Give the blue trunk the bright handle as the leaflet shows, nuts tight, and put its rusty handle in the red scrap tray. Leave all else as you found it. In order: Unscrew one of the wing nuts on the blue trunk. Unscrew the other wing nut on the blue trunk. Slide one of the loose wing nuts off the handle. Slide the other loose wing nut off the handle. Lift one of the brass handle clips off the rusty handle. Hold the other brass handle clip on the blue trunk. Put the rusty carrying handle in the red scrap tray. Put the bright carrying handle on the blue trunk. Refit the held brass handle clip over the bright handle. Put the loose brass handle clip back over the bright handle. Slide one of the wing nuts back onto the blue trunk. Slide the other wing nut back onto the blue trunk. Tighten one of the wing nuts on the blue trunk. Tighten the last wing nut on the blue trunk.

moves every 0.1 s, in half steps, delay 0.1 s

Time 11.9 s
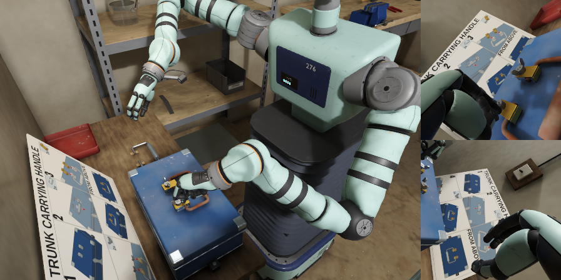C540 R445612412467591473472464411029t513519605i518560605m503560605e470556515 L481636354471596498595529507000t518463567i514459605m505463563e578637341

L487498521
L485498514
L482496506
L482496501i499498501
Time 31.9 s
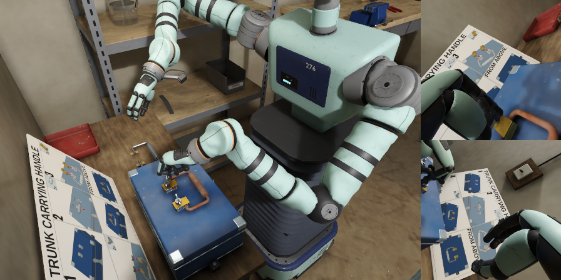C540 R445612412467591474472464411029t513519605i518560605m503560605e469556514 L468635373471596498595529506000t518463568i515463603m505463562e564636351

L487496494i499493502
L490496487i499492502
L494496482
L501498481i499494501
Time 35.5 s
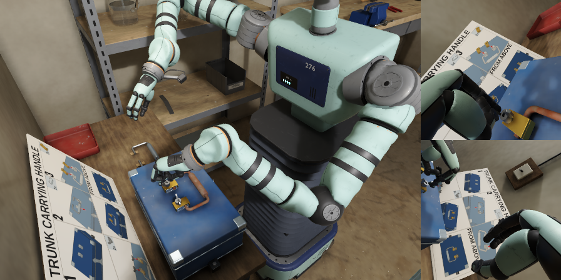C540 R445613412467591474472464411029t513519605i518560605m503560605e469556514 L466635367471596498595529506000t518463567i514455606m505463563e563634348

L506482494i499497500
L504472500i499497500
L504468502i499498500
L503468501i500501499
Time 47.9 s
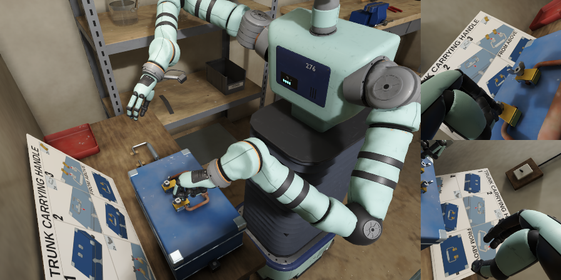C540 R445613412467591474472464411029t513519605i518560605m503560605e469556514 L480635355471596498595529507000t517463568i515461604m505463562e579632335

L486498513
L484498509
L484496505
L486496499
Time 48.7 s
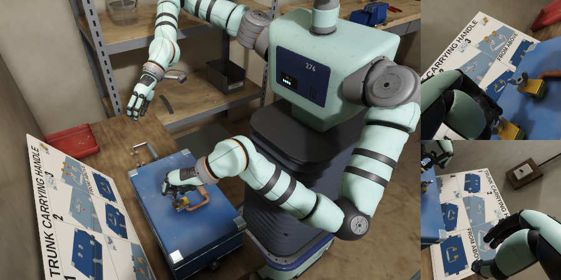C540 R445613412467591474472464411029t513519605i518560605m503560605e469556514 L474635356471596498596529507000t517463568i515461604m505463562e573631337

L506498483
L509498481
L515498482i499499500
L520498486
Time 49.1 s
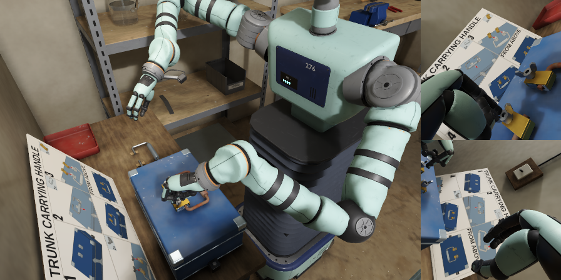C540 R445613412467591474472464411029t513519605i518560605m503560605e469556514 L475635352471596498596529507000t517463568i515460604m505463562e574630336

L520496491i499498501
L520496495i500498501
L517498502
L516498507
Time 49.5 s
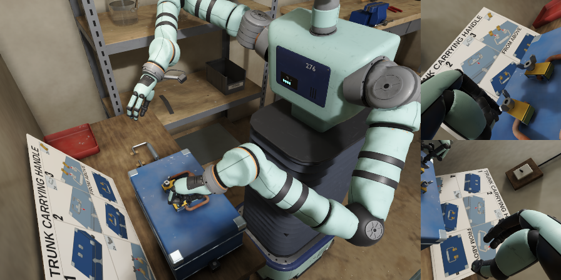C540 R445612412467591474472464411029t513519605i518560605m503560605e469556514 L478635350471596498595529507000t517463568i514460605m505463562e578631334

L513496511
L511496515i500501500
L504496519
L499498519
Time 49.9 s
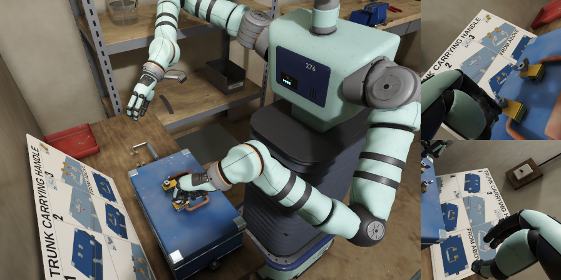C540 R445613412467591474472464411029t513519605i518560605m503560605e469556514 L481635353471596498595529507000t517463568i515460605m505463562e579632334

L497498518
L495496515
L496496509
L500496507
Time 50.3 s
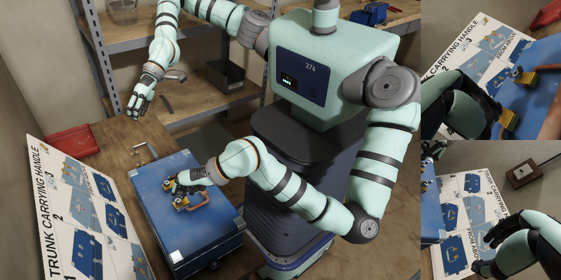C540 R445613412467591474472464411029t513519605i518560605m503560605e469556514 L480635356471596498596529507000t517463568i515460605m505463562e577632336

L498486508
L494470513
L483474526
L471488542
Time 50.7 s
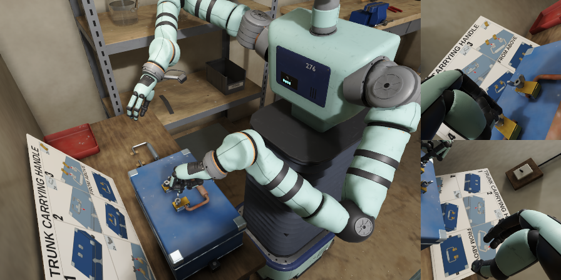C540 R445612412467591474472464411029t513519605i518560605m503560605e469556514 L478632359471596498595529507000t517463568i515460605m505463562e574631336

L472498544
L480506533
L490512518
L500518507
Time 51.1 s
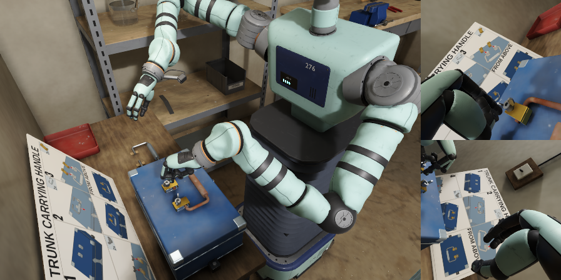C540 R445613412467591474472464411029t513519605i518560605m503560605e469556514 L472633367471596498596529507000t517463568i515460605m505463562e567631341

L502514508
L502502515
L497496518
L492496518
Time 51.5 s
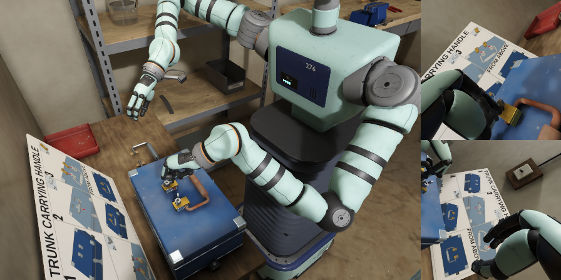C540 R445612412467591474472464411029t513519605i518560605m503560605e469556514 L472635370471596498596529507000t517463568i515460605m505463562e567633343

L488496514
L484496512
L482498506
L484498500i499497501
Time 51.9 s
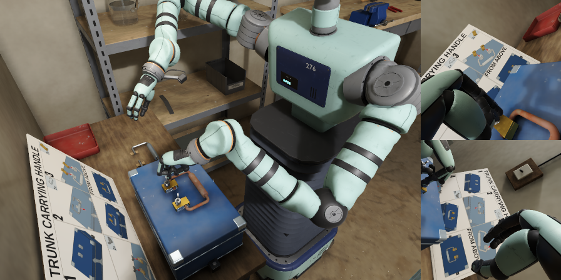C540 R445612412467591474472464411029t513519605i518560605m503560605e469556514 L468635372471596498596529507000t517463568i515463603m505463562e564632345

L487496494i499495502
L491496489
L495496484i500499500
L501496481i500501500
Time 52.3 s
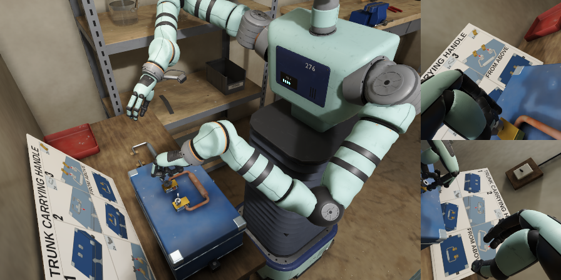C540 R444613412467591474472464411029t513519605i518560605m503560605e469556514 L465635371471596498596529507000t517463568i514459605m505463562e562631346

L507496480
L510498482
L514498485
L517498485
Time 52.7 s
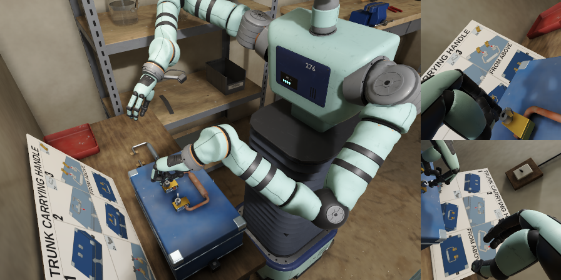C540 R445613412467591474472464411029t513519605i518560605m503560605e469556514 L466635367471596498595529507000t517463568i514459605m505463562e563630343

L522496490
L522496494
L519496501
L517498506
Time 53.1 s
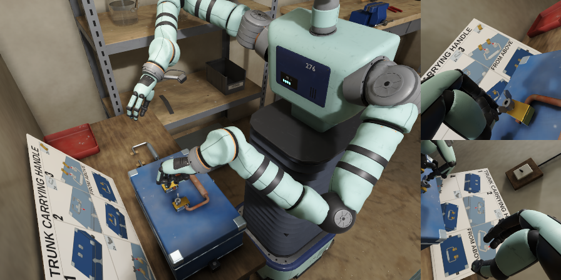C540 R445613412467591474472464411029t513519605i518560605m503560605e469556514 L470635365471596498595529507000t517463568i514460605m505463562e567631342

L513498511
L508498514
L506496510
hold
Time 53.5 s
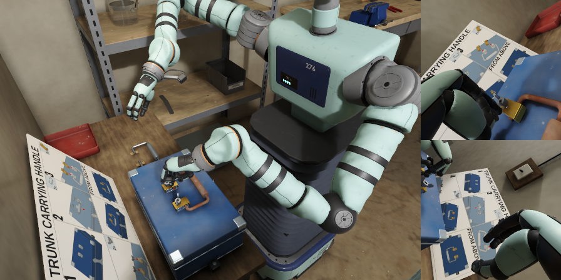C540 R445613412467591474472464411029t513519605i518560605m503560605e469556514 L472635367471596498595529507000t517463568i514460605m505463562e568632342

hold
L501496509
L498496517
L496498516
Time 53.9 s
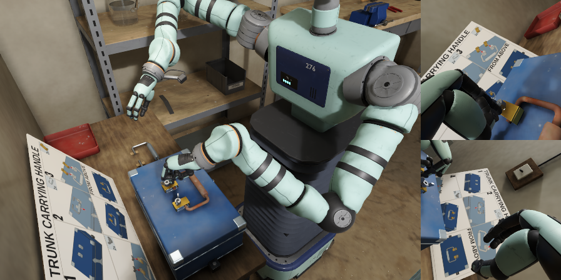C540 R445613412467591474472464411029t513519605i518560605m503560605e469556514 L472635368471596498596529507000t517463568i514460605m505463562e567633343

L496498514
L497496511
L499494505
L501484502
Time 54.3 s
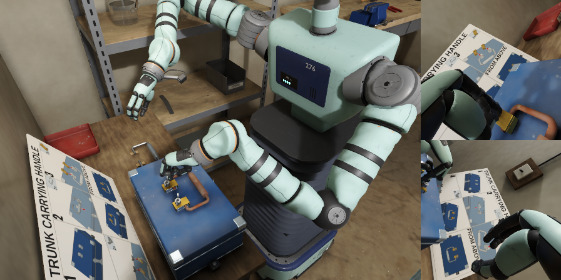C540 R445613412467591474472464411029t513519605i518560605m503560605e469556514 L471635372471596498596529507000t517463568i514460605m505463562e566633345

L503472501
L503466501
L502468499
L503480498
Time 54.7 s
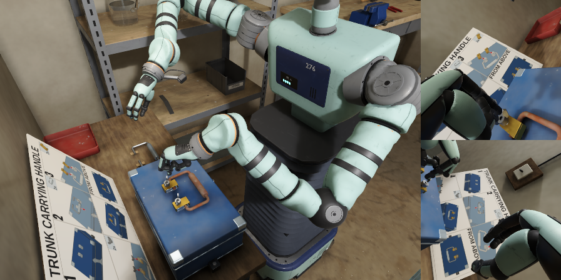C540 R445613412467591474472464411029t513519605i518560605m503560605e469556514 L470630372471596498595529507000t517463568i514460605m505463562e563631345

hold
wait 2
Lt500500502i500498501m500500501
Lt499501515i499486503m500499510
Lt498516532i501469503m499491527
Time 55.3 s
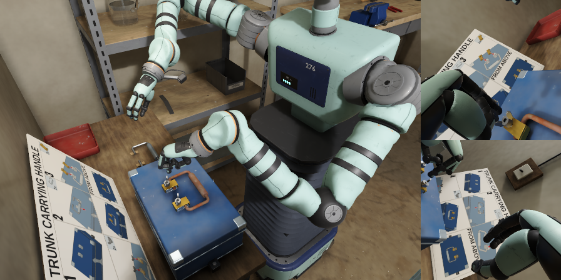C540 R445613412467591474472464411029t513519605i518560605m503560605e469556514 L471628372471596498596529507000t517463568i514459605m505463562e562630344

Lt496536533i504463501m499467539
Lt496544520i505464497m501450531
Lt498530506i505477496m501457514
Lt499517499i503488497
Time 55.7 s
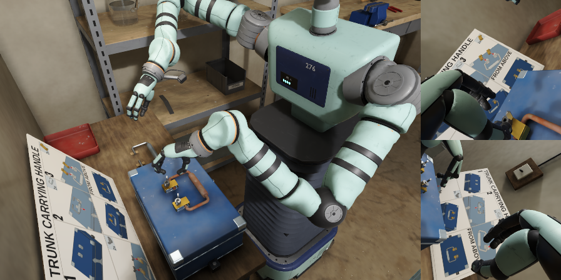C540 R445613412467591474472464411029t513519605i518560605m503560605e469556514 L471628372471596498596529507036t514485603i516429608m504445599e562630344

Lm500492499
hold
hold
L499498498500502496500t500494501i500506501m500506500
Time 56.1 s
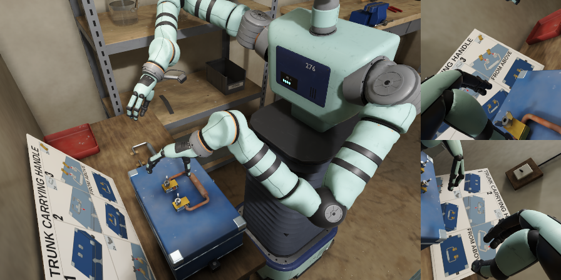C540 R445613412467591474472464411029t513519605i518560605m503560605e469556514 L471628372471596498596529507080t513510604i520412605m505411605e562630344

L498500497501504490500t500488501i500511501m500512500
L498500497500504488500t500485501i500512500m500512500
L498500497499502487500t500488500i500510499m500512500
L498498497500504488500t500489500i500511500m500512500
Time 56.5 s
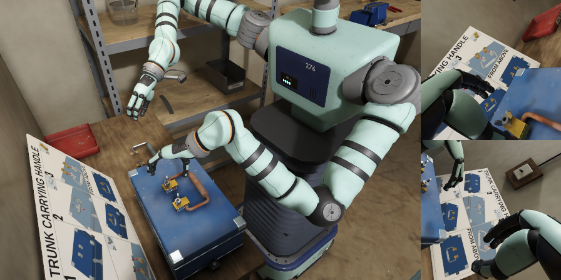C540 R445613412467591474472464411029t513519605i518560605m503560605e469556514 L470629371476597499597524505068t513501605i520421606m505420605e560628344

L497498495500504488500t500488500i500512500m500512500
L497498495500504488500t500488500i500512500m500512500
L498498497502504487500t500499500i500502500m500502500
L498498497500502488500t501489498i500505499m500505499
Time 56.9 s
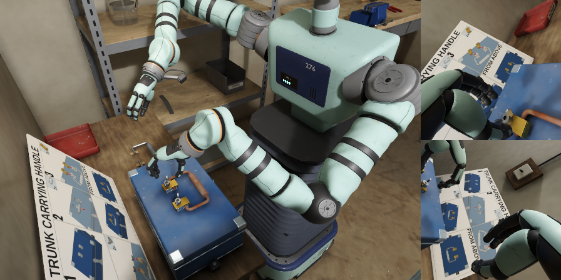C540 R445613412467591474472464411029t513519605i518560605m503560605e470556514 L469630370487599500599513502036t513485605i520437605m505436605e557625344

L498500497500502488500t500499500i500502500m501502500
L498500497500504488500t500496500i500505500m500504500
L500498496500504488500t500493498i500504499m500504499
L501496497500502493500t502475492i499512497m499512496
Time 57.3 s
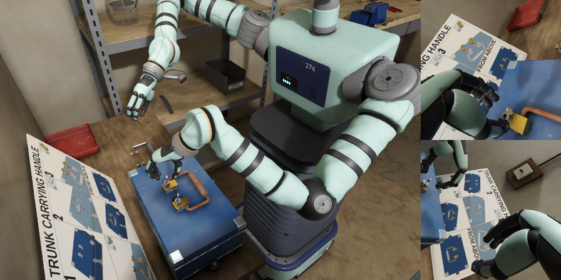C540 R445613412467591474472464411029t513519605i518560605m503560605e470556514 L468630370495600500600505500028t513480604i520440605m505440605e554621344

Lt500498500i500501500m500501500
Lt501491498i499505499m500505499
Lt499513504i501495502m501495503
L502500499
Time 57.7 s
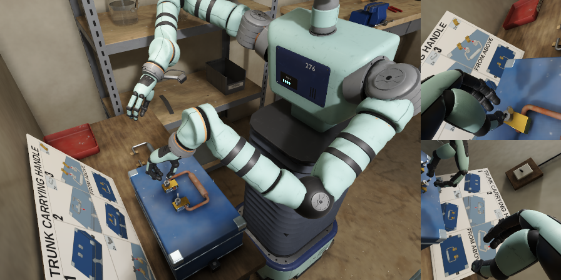C540 R445613412467591474472464411029t513519605i518560605m503560605e469556514 L468630369500600500600500498010t513469602i519447604m505446604e552620344

L502510499m500496501
L503518501500498500500i500498500
L503522501
L502520499500498500500
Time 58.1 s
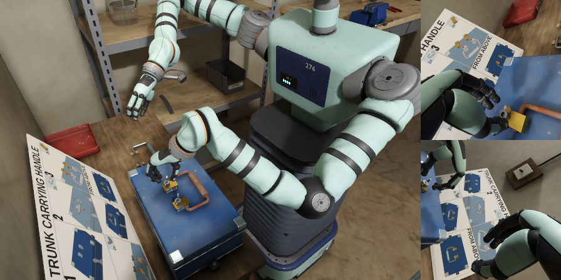C540 R445613412467591474472464411029t513519605i518560605m503560605e470556514 L468633369500600500600500499023t513478605i520443605m505443605e553621344

L503510498
hold
hold
Lt500496500i500502500m500502500
Lt500493500i500504500m500504500
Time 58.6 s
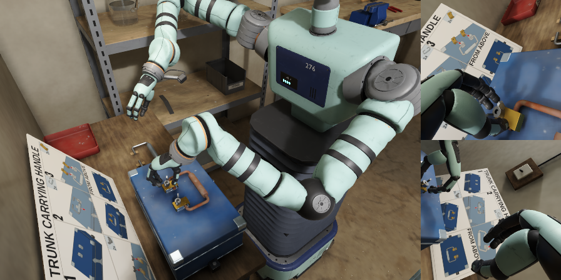C540 R445613412467591474472464411029t513519605i518560605m503560605e470556514 L468636369500600500600500500023t513479605i520442605m505442605e554622345

Li500504500m500504500
Lt500494499i500505500m500504500
Lt500496500i500505500m500504500
Lt500500499i500505500m500504500
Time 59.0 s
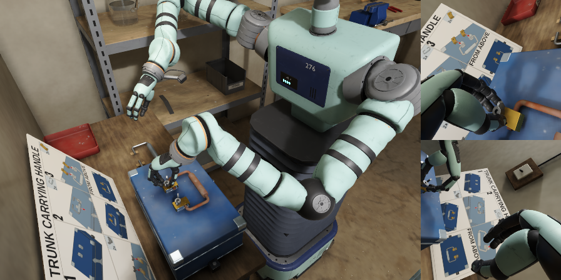C540 R445613412467591474472464411029t513519605i518560605m503560605e469556514 L468636369500600500600500500012t513473605i520448605m505447605e554622345

Li500505500m500504500
Li500501500m500505500
Lt500498500i500501500m501500500
Lt501493499i499502499m500500499
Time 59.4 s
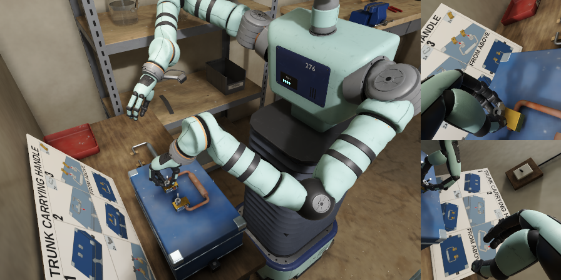C540 R445613412467591474472464411029t513519605i518560605m503560605e470556514 L468636369500600500600500500010t513474604i520451606m505451606e554622345

hold
L503488501t500495499m500502499
L501478502t500495499i500503499
L494478506500498500500m500503499
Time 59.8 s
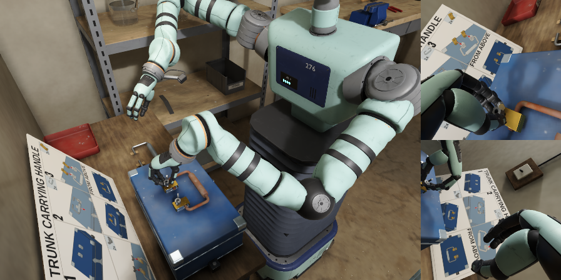C540 R445613412467591474472464411029t513519605i518560605m503560605e469556514 L468635369500600500600500500009t513472604i520451605m505450605e554622345

L484484512500496500500
L468494521500494500500
L454502529500494500500
L453510530498494501500t501494498e465472523
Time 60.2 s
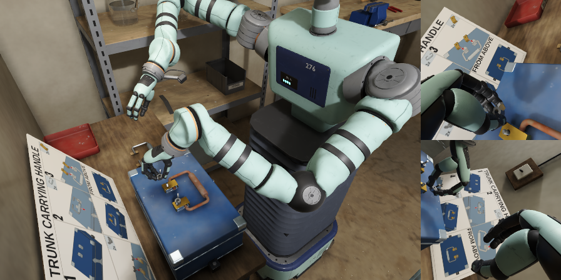C540 R445613412467591474472464411029t513519605i518560605m503560605e470556514 L462633373501600500600499503009t512472605i520451605m506450605e549619347

L460518526499494503500i499503499e472464507
L478524513t501493498i499504499m500504499e486474496
L495526503501498502500e500494496
L502522499
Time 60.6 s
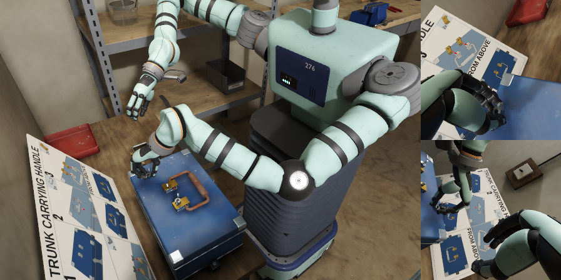C540 R445613412467591474472464411029t513519605i518560605m503560605e469556514 L454638377500600500600500507008t513472604i520452605m506450605e543613350

L504514500t501495499i499503500m499503499
L503506501t500498500i500501500m500501500
Lt500501500i500499500m500499500
Li500498500m500498500
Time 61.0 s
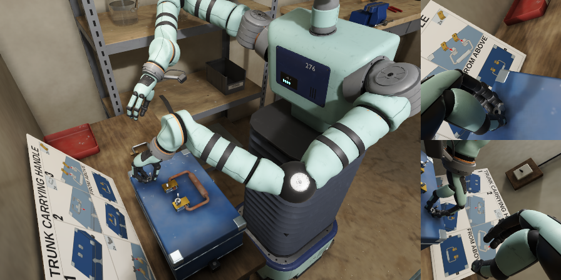C540 R445612412467591474472464411029t513519605i518560605m503560605e470556514 L454641377500600500600500507009t512473605i520452606m505450606e544614350

Lt500502500i500497500m500498500
Lt500502500i500497500m500497500
Lt500506500i500492500m500493500
Lt501508500i500491500m500493500
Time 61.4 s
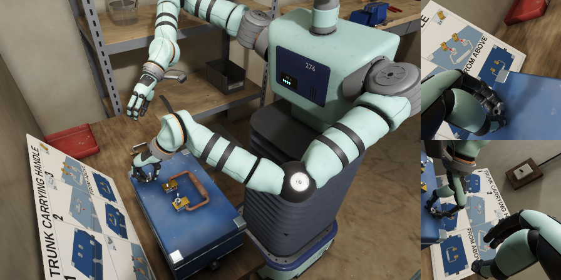C540 R445613412467591474472464411029t513519605i518560605m503560605e469556514 L454641377500600500600500507013t512474604i520449606m505447605e544614350

Lt501508500i500491500m500494500
Li500494499m500496499
hold
Lt500499500i499500500m500501500
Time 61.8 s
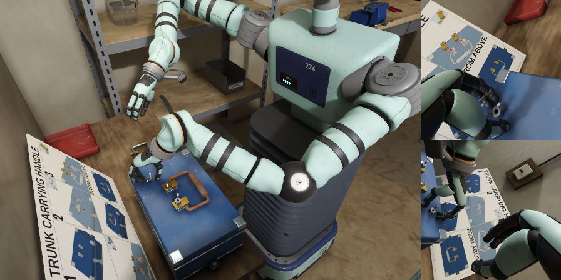C540 R445613412467591474472464411029t513519605i518560605m503560605e469556514 L454641377500600500600500507028t513481604i520440605m505441605e544614350

Lt500496499i500501500
Lt500492499i500503500m500503500
Lt500492499i500503500
L504494500
L504476500t500499500i500501500
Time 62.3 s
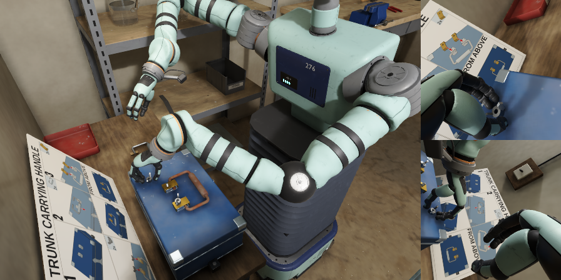C540 R445613412467591474472464411029t513519605i518560605m503560605e469556514 L454641377500600500600500507022t513476604i520441605m505442605e544614350

L505456497t500505501i500498500m500498500
L518448483t500508501m500497500
L535452465t500507501
L555470447i500499500
